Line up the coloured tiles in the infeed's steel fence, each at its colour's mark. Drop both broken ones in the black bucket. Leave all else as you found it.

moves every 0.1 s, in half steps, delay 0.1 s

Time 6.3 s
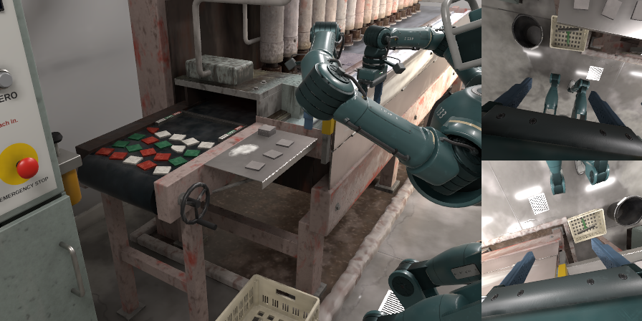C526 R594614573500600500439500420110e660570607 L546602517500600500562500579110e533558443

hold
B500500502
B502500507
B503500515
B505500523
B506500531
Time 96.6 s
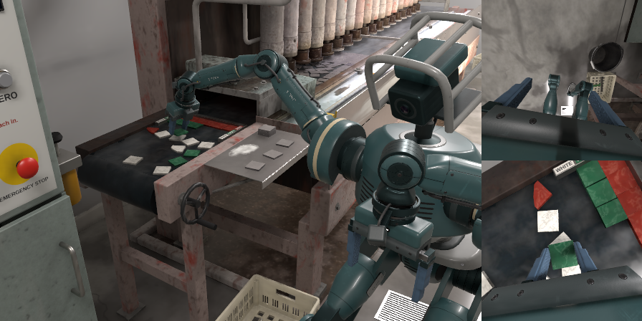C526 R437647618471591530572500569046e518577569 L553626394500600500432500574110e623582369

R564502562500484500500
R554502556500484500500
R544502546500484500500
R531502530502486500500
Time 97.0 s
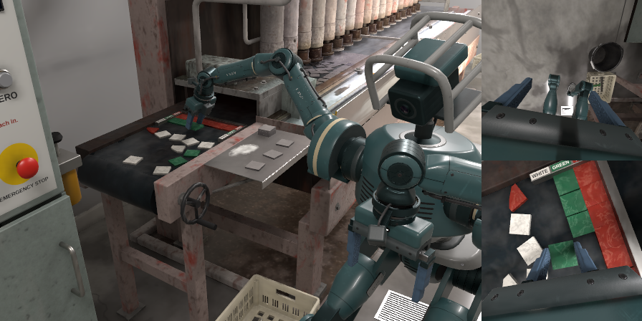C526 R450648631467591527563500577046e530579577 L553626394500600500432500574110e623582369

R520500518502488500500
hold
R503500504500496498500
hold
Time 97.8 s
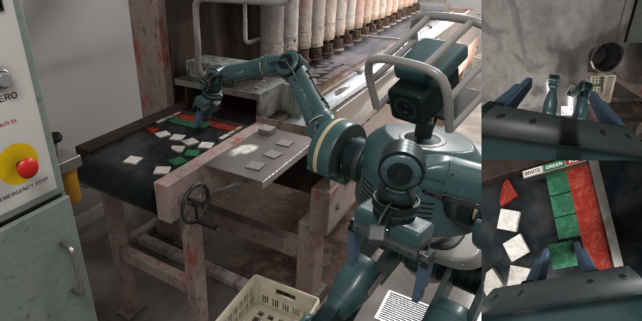C526 R454648636465591524556500583046e534582581 L553626394500600500432500574110e623582369

R501528506
R497522505
R487514509
R482506514500500500510
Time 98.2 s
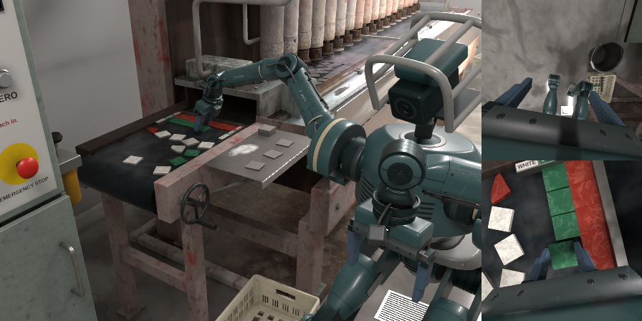C526 R454653637465591523556500583046e533584582 L553626394500600500432500574110e623582369

R487500509500500500507
hold
hold
hold
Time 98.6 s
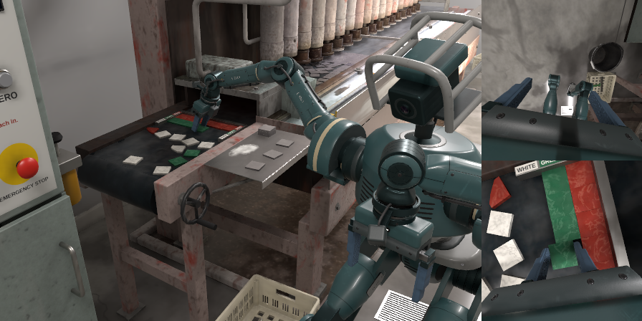C526 R452653638465591523556500583047e531587583 L553626394500600500432500574110e623582369

hold
R500498500502500500500
R502496498513500491500
R504492497523500483500
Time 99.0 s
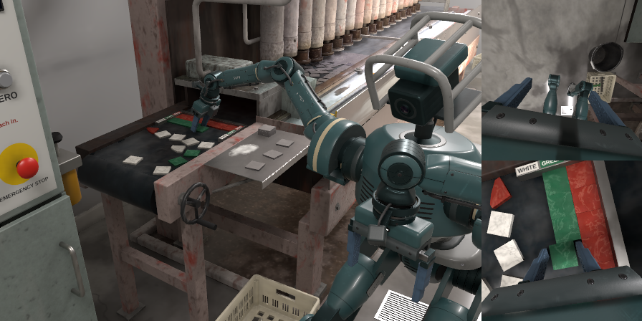C526 R452653638466591524556499583053e531587582 L553626394500600500432501574110e623582369

R513492512523500485500
R520494527514500491500
R517498525
hold
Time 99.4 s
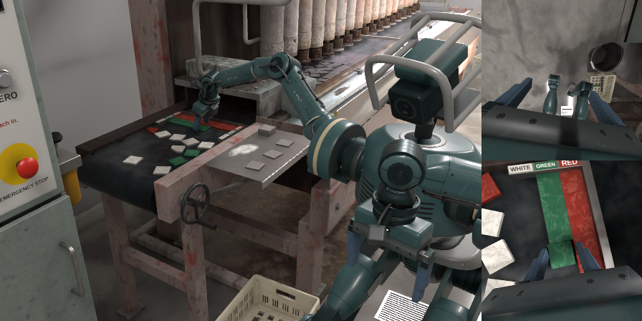C526 R455652642474589536555483582053e527582578 L553626394500600500432501574110e623582369

hold
hold
R497486495
R493474485500500500503
R487474458498504502500
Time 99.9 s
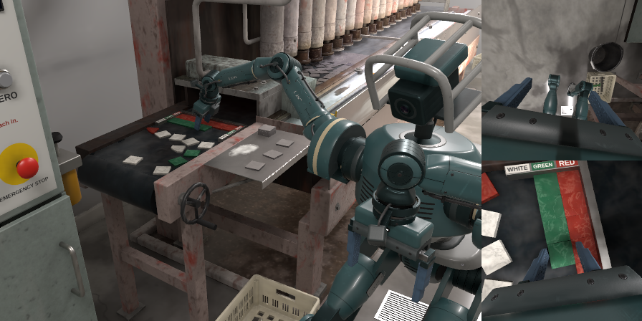C526 R455651642474590536555483582053e528582578 L553626394500600500432501574110e623582369

R486484431496508503500
R483490409497512505500
R481494398497512505500
R480500392495512505500
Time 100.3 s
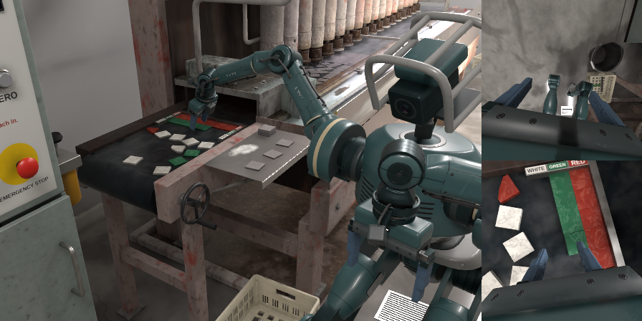C526 R452647629474590536559485579057e527574572 L553626394500600500432501574110e623582369

R482502391495510505500
R482502393495510503500
R482502393495512503500
R480502394495512505500e485474446
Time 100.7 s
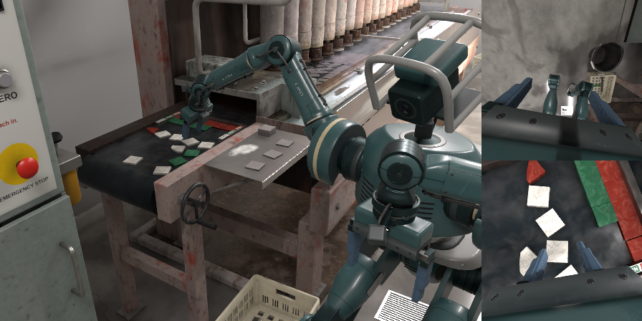C526 R448647607474590536566489574057e524565560 L553626394500600500432501574110e623582369

R482502393495510505500e494482462
R482502393495510505500e497490476
R483504397495512503500e494494483
R484502413495512503500e491496487
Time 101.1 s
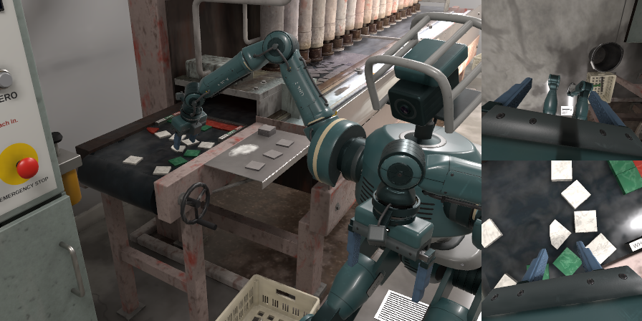C526 R445648584474590535572494569057e522560551 L553626394500600500432501574110e623582369

R488502433495512505500e493498493
R493502456495512505500e497500496
R497502474495510505500e498502500
R498500490496506503500e501504506
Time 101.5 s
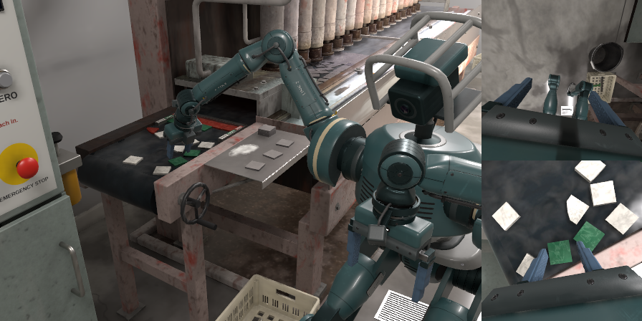C526 R442648569475590534578498563057e521560548 L553626394500600500432501574110e623582369

R499500496e502504510
R500502500500502500500e500504508
R500500500
R500500500
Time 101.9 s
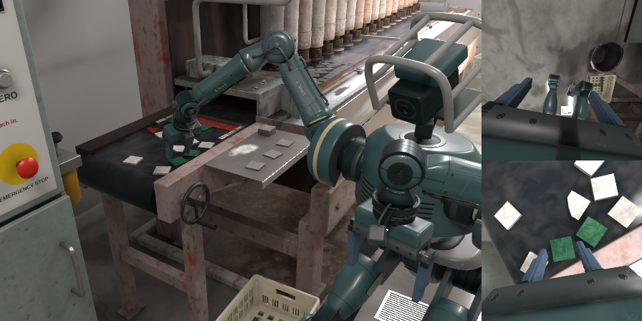C526 R442648568475590534580500560057e521560549 L553625394500600500432500574110e623582369

hold
R498502500
R493514507e493512516
R490526512e488522529
R492530510e489524527
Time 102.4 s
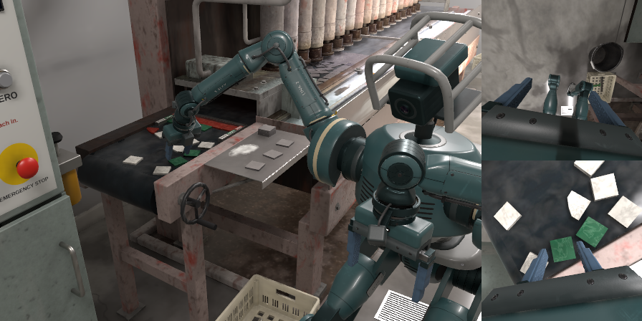C526 R441649568475590534580500560057e520561551 L553626394500600500432500574110e623582369

R496524503e491516516
R500514500
hold
hold
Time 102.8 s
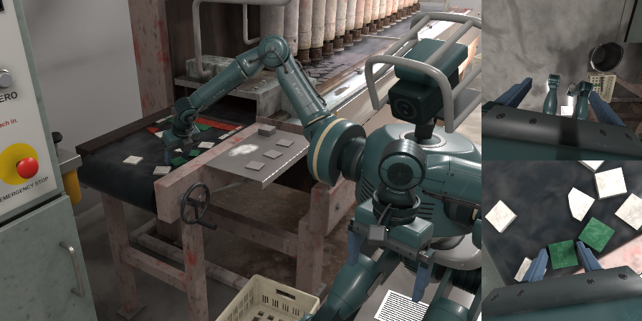C526 R440654570474590534580500560056e518565555 L553625394500600500432500574110e623582369

R500504500500500498485
hold
hold
hold
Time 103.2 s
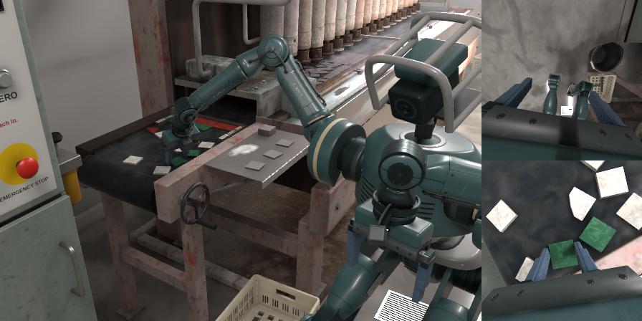C526 R440654569474591534580500560047e518565555 L553626394500600500432500574110e623582369

hold
hold
R502490502e509502513
R506478507e520506527
R513470532500496500500e539514551
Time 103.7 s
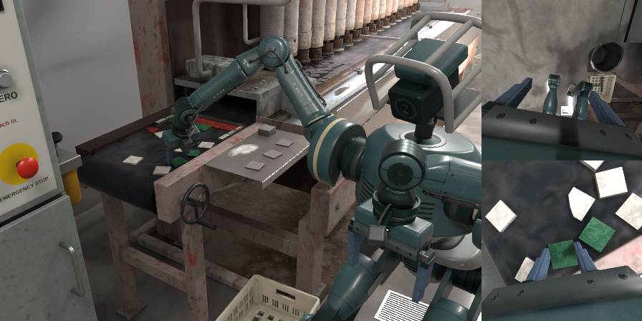C526 R440653570475591534580500560046e519565556 L553626394500600500432500574110e623582369

R523474561500490500500e556526572
R532482587500488500500e565530577
R539490600500488500500e563526561
R542496606500488500500
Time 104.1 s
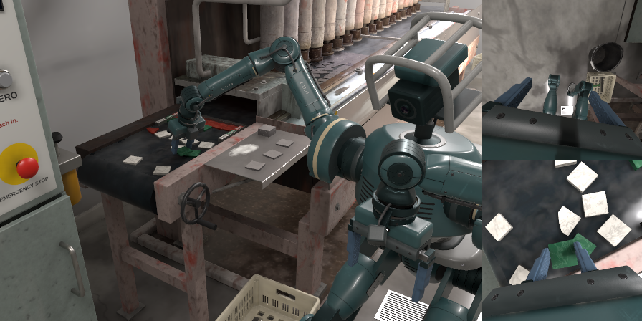C526 R444648581473591532577500564046e529570569 L553625394500600500433500574110e623582369

R542498606500486500500
R542500606500486500500
R540500606502488500500
R540500606502488500500
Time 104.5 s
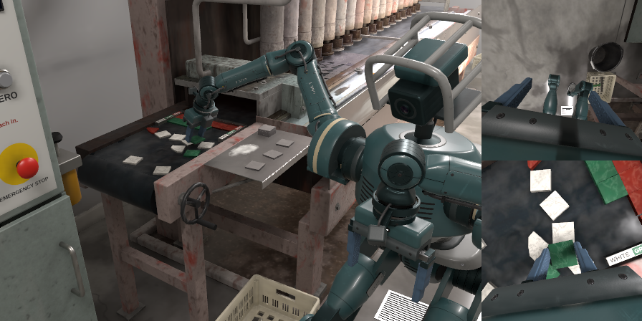C526 R453647603470591529570501571046e541575578 L553626394500600500432500574110e623582369

R539500602500486500500
R534502587500486500500
R526502566502488500500
R517500542502488500500
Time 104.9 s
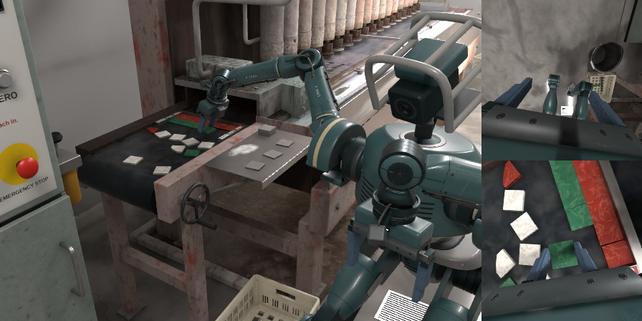C526 R461648623467591526563501578046e549583584 L553625394500600500432500574110e623582369

R509500523500488500500
R504500509500492500500
hold
R500498500502498500500
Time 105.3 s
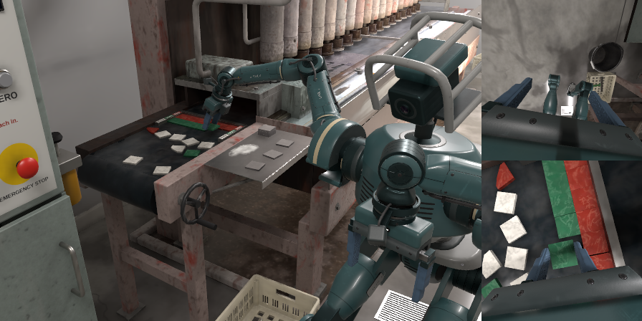C526 R463648629465591524557500582046e551586587 L553626394500600500432500574110e623582369

hold
R500500500500500500500
R500500500
R500502502
R501510504
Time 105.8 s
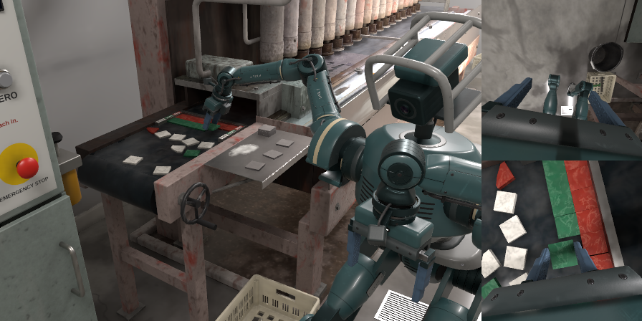C526 R463648630465590524556500583046e551586587 L553626394500600500432501574110e623582369

R501522506500498500500
R499526506
R497524505
R493514507
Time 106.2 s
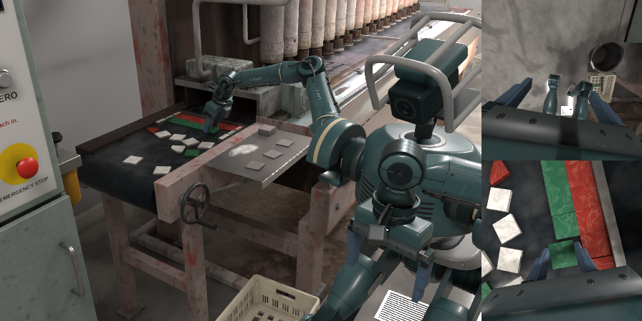C526 R463652631465590524555500583046e551588587 L553626394500600500432501574110e623582369

R489504508500500500510
R493500506498500500507
hold
hold
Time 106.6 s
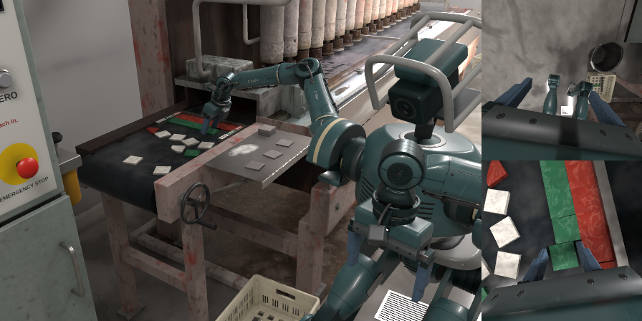C526 R462653632465591523555501583053e549590588 L553626394500600500432500574110e623582369

R500498500504500497500
R500494498514500491500
R502492498525500485500e478466480
R511492512523500485500
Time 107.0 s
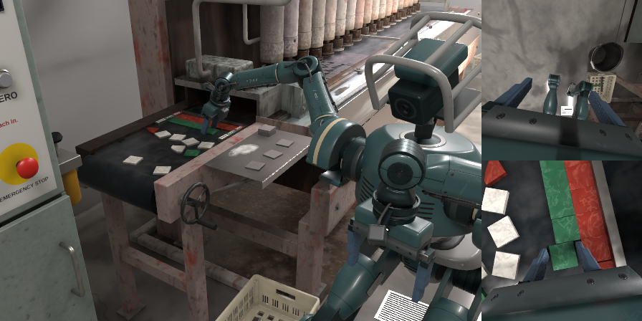C526 R462653632468590529555493583053e548588587 L553626394500600500432501574110e623582369

R520494529514500491500
R517496525
hold
hold
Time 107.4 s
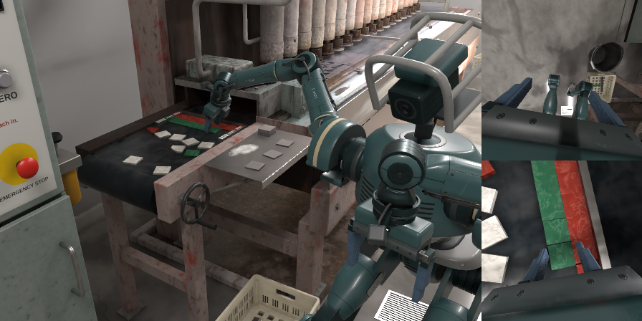C526 R465651635473589537555482582054e546585585 L553626394500600500432500574110e623582369

R497488496
R493476485500500498503
R485474458495492497500
R479484429491484496500
R477492407489480496500
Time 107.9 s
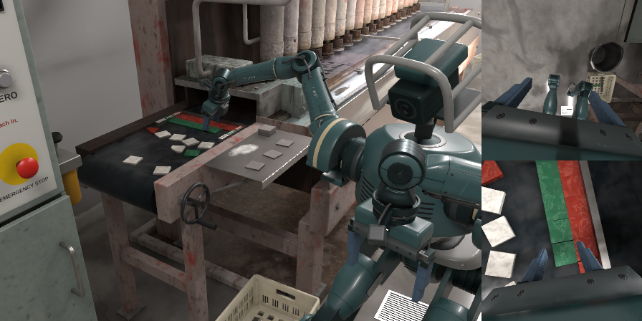C526 R463648632474590536553482583057e546583584 L553626394500600500432501574110e623582369

R475498397489480496500
R474502391487480497500
R473504389487480497500e489500498
R473506389487480497500
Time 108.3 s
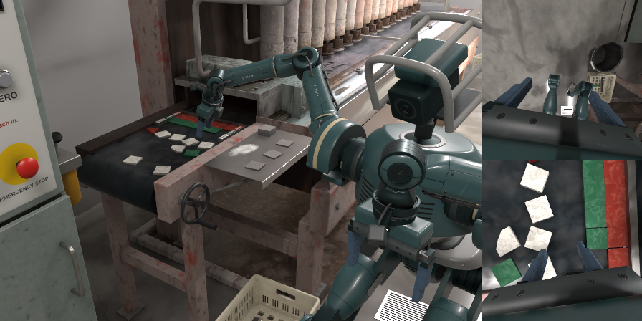C526 R458647611472593525540488591057e546580582 L553626394500600500432501574110e623582369

R474506393487480497500
R477504409489480494500
R484504430489480494500
R489504455489482496500
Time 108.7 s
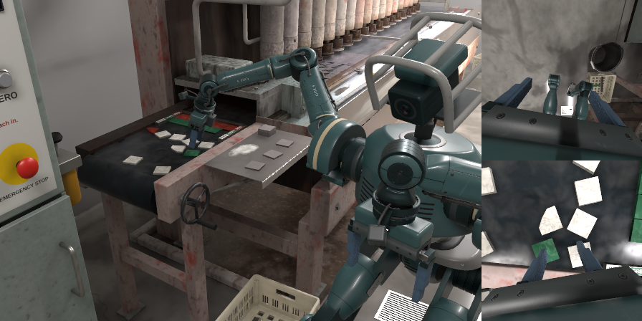C526 R453648590472595513526495596057e542580582 L553626394500600500432501574110e623582369

R495502475491486498500
R498500488
R499500494498498500500
hold
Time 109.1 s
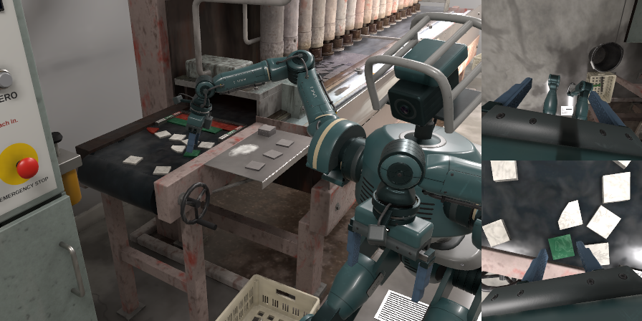C526 R452648583474596505517500599057e540582583 L553626394500600500432501574110e623582369

hold
hold
R491512504
R483526506
R487532505
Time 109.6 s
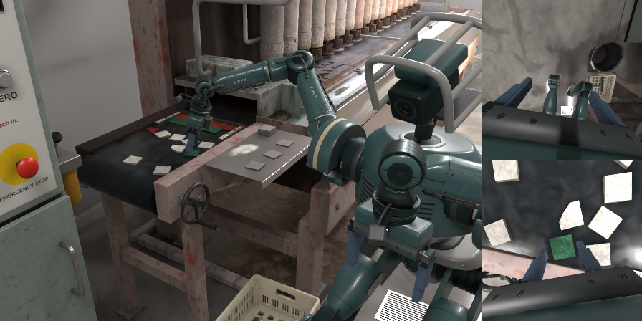C526 R451649583473596504517500599057e540583583 L553626394500600500432500574110e623582369

R496524501
R500512500
R500506500
hold
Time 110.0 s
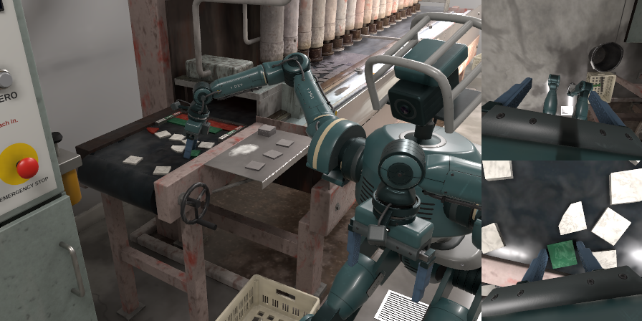C526 R449654583473596504517500599057e537585583 L553626394500600500432500574110e623582369

R500504500502500500485
hold
hold
hold
hold
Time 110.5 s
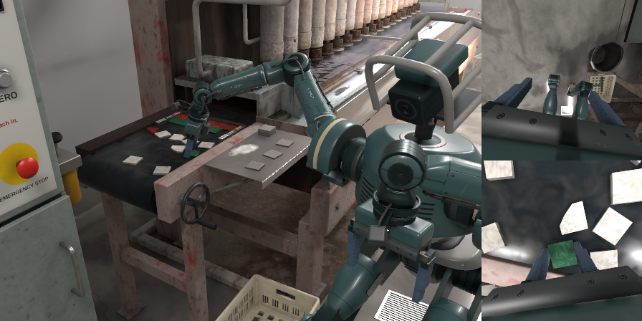C526 R449654583473596505517500599047e537584583 L553626394500600500432500574110e623582369

hold
R499490504
R502476508500502500500
R516468529500508500500
R536472556500516500500
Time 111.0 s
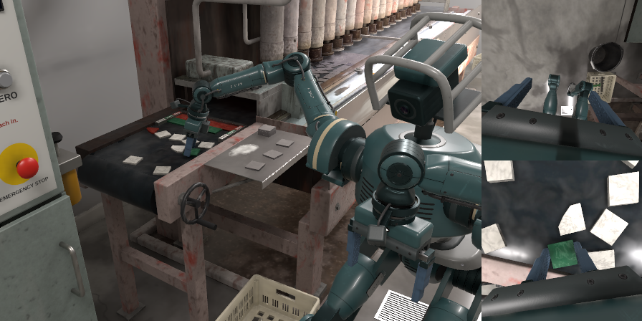C526 R449652584473596505517500599047e538584583 L553626394500600500432501574110e623582369

R546482574500520500500
R549490578500522498500
R549496578500520498500
R549500580500520500500e535508509
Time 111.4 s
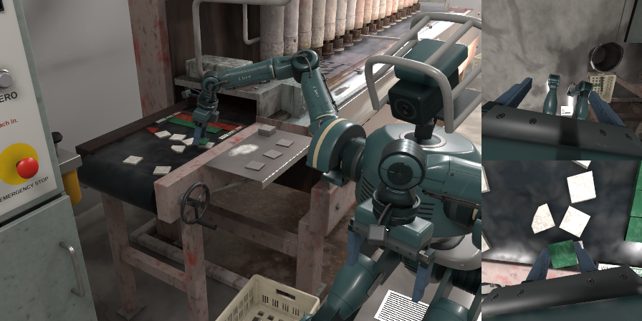C526 R458648597474596508530500596047e545582583 L553626394500600500432500574110e623582369

R549500582500520500500e533510510
R549502578500522500500e526508507
R543502569502522498500e519504504
R536502556502520498500
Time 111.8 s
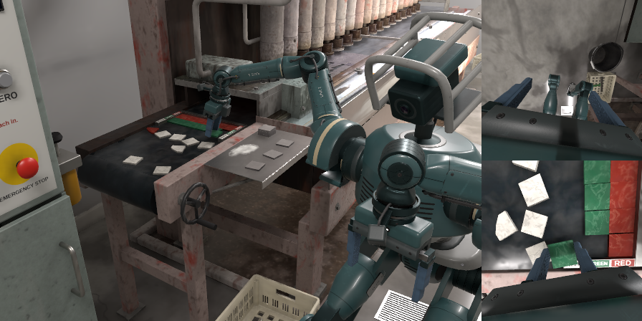C526 R468648614476596511543500590047e552584585 L553625394500600500432500574110e623582369

R525500540500516500500
R515500523500514500500
R506500511500510500500
hold
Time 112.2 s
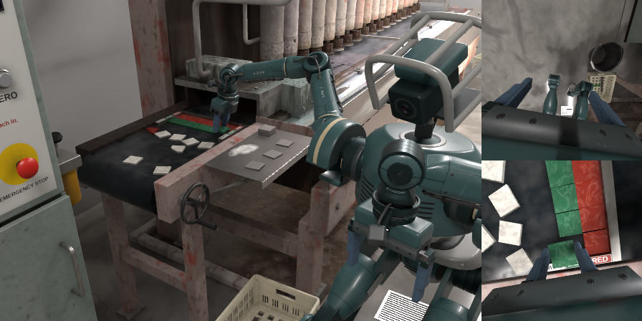C526 R473648623478597514554500584047e554584586 L553626394500600500432501574110e623582368

hold
R500500500
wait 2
R500502500494500493500
R500504502491500484500
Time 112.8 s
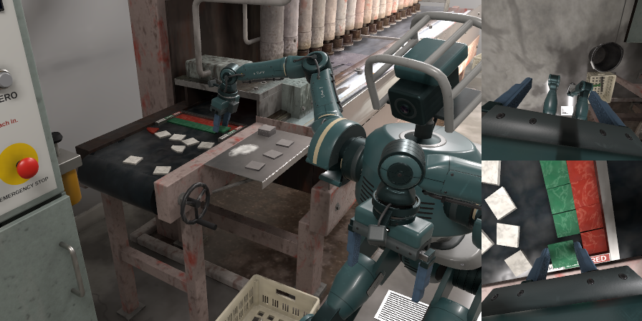C526 R474648623479597514556500583047e554584586 L553626394500600500432500574110e623582369

R499506504488500480500
R498506502488500480500
R500506502486500480500
R501506504488500482500
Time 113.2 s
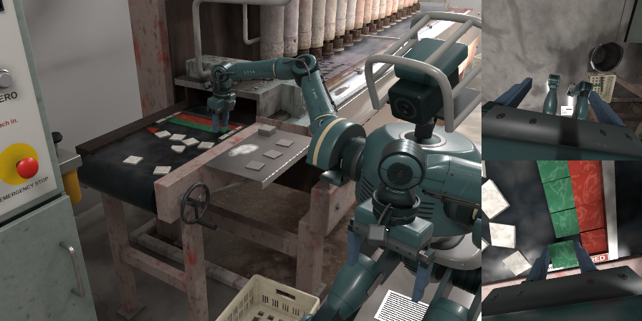C526 R473649624492600505556500583047e546586586 L553626394500600500432500574110e623582369

R499512504492500489500
R496514503
R495512503502500502500
R493508506505500505500
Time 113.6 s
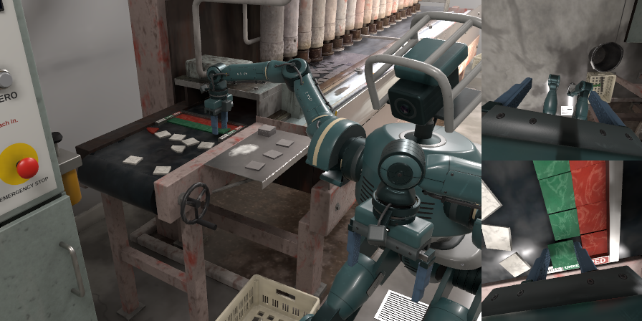C526 R473652624499600500556500583047e539590586 L553626394500600500432500574110e623582369

R495506505511500514500
R498506502515500523500
R502504500518500527500
R504504497515500525500
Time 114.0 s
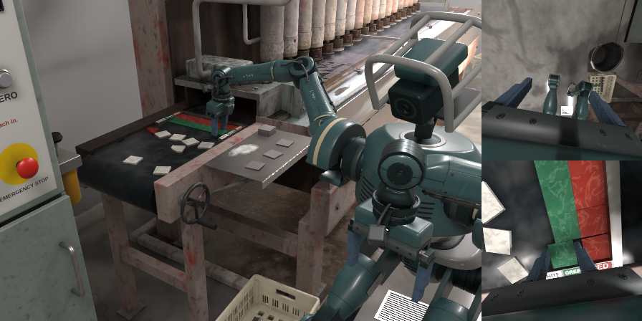C526 R472653625487599509556500583047e544588587 L553626394500600500432500574110e623582368

R502504498509500516500
hold
hold
hold
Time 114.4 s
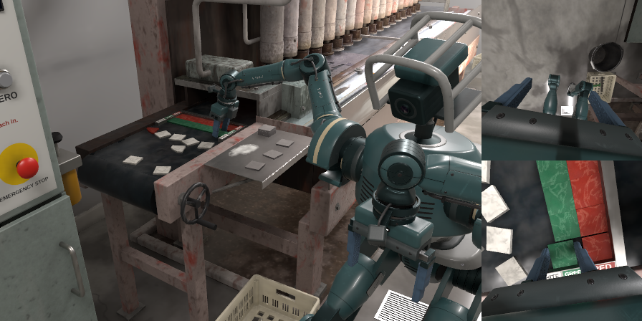C526 R473654625478596515556500583047e552586586 L553626394500600500432501574110e623582369

R500500500500500500510
R500500500500500500507
hold
hold
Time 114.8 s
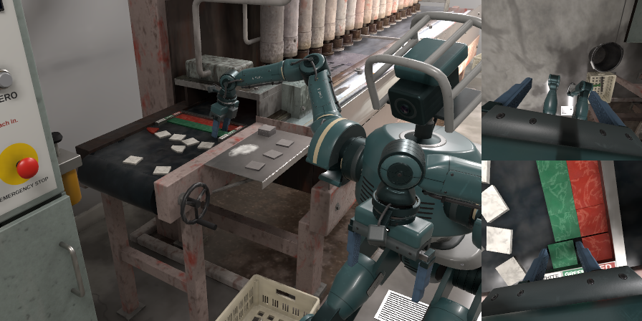C526 R473654625478596515556500583054e552586586 L553626394500600500432501574110e623582369

R500498500502500500500
R500494498514500491500
R500492498525500483500
R509494513523500485500
R518496529513500491500
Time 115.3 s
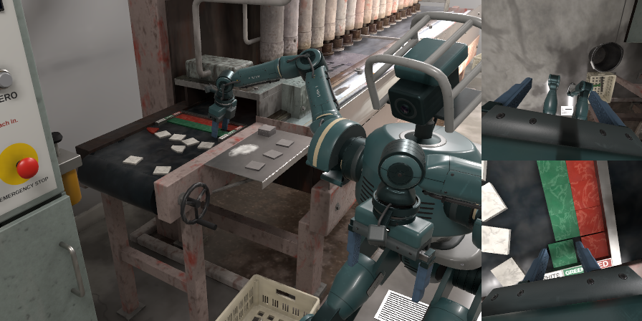C526 R473653624485595526555486582054e549582584 L553626394500600500432500574110e623582369

R518498527505500497500
hold
hold
hold
R497486496
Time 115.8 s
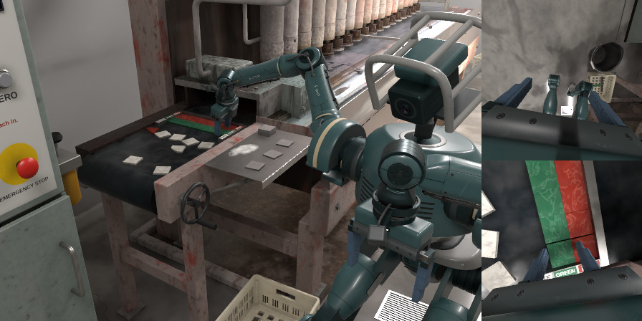C526 R475652628487595530555482582054e549580583 L553626394500600500432500574110e623582369

R488474490500502500503
R461472488506506507500
R433484491509510516500
R415492493513512522500e458504494
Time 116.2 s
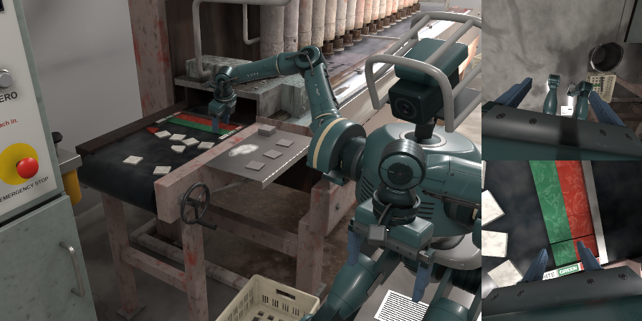C526 R472648627486594531557482580057e547579582 L553626394500600500432500574110e623582369

R413494495513514524500
R411496494513514524500
R413498495513514526500
R413500493513514526500
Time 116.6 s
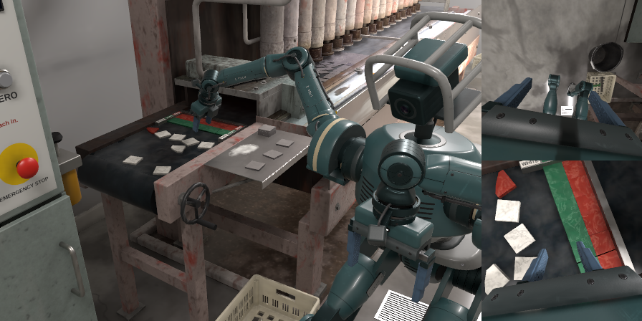C526 R454647626475588541567485573057e537579580 L553626394500600500432500574110e623582369

R413500495513514524500
R413502493513514524500
R415502495515514525500
R423500495515514525500
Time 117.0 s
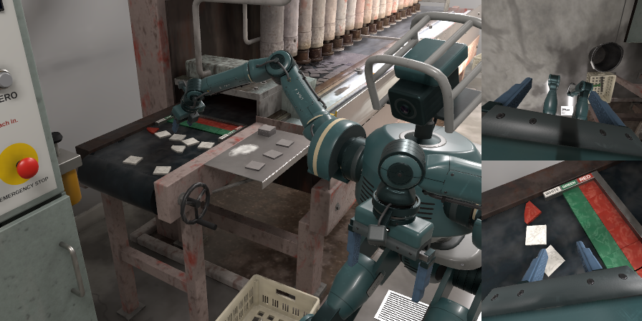C526 R436647625466578552576491564057e524581576 L553626394500600500432501574110e623582369

R436500495513512524500
R456500497510510518500
R475500497507508513500
R490498500504504507500
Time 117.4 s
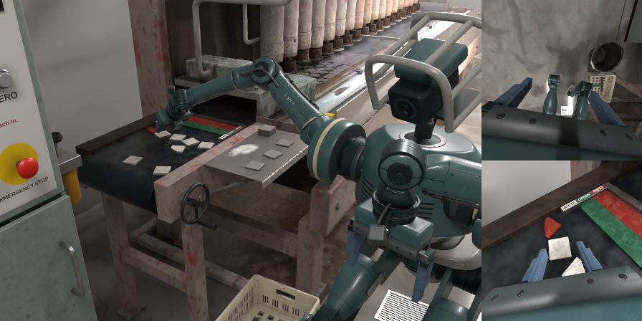C526 R423648624459567562583498556057e513584571 L553626394500600500432501574110e623582369

R496498501503502504500
hold
hold
hold
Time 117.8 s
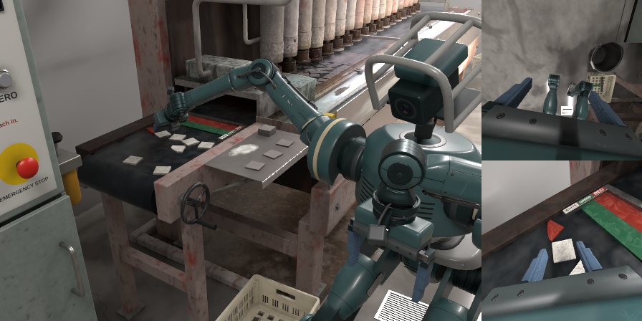C526 R421647624459564564584500554057e512584570 L553626394500600500432500574110e623582369

R497514505
R494526509498498502500
R494532509
R499522504
